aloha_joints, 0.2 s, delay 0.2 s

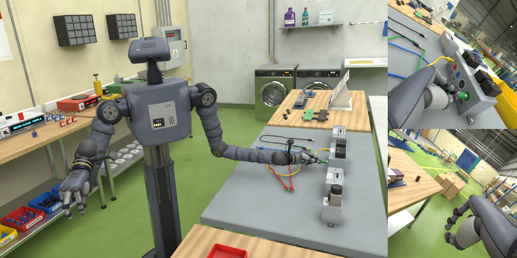R joints 8 30 13 132 7 -91 30, 492 -409 244, 33 -14 -94, 81 -47 35, 19, tips 11 23 124, 20 37 119, 4 78 126, -10 41 60, -22 40 54. L joints -10 13 45 87 -54 -43 155, 299 741 53, 65 70 -31, 73 -68 0, 0, tips 13 -45 123, 23 -45 124, 5 -53 127, -10 -41 62, -22 -40 56. Torso joints 791. Base. Camera 1407 -352 778, -88 34 -33, 38 92 -8
[-0.177, 0.226, 0.778, 1.516, -0.941, -0.747, 2.703, 0.00, 0.013, -0.045, 0.123, 0.023, -0.045, 0.124, 0.005, -0.053, 0.127, -0.010, -0.041, 0.062, -0.022, -0.040, 0.056, 0.146, 0.515, 0.228, 2.305, 0.119, -1.590, 0.516, 0.20, 0.011, 0.023, 0.124, 0.020, 0.037, 0.119, 0.004, 0.078, 0.126, -0.010, 0.041, 0.060, -0.022, 0.040, 0.054, 0.791, 0.000, 0.000, 0.000]

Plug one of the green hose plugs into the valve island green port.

[-0.121, 0.266, 0.770, 1.437, -0.957, -0.737, 2.713, 0.00, 0.016, -0.051, 0.122, 0.022, -0.044, 0.123, 0.006, -0.046, 0.124, -0.010, -0.041, 0.063, -0.021, -0.040, 0.057, 0.160, 0.513, 0.207, 2.300, 0.105, -1.599, 0.520, 0.20, 0.011, 0.023, 0.124, 0.020, 0.038, 0.119, 0.004, 0.078, 0.125, -0.010, 0.041, 0.060, -0.021, 0.040, 0.054, 0.791, 0.000, 0.000, 0.001]
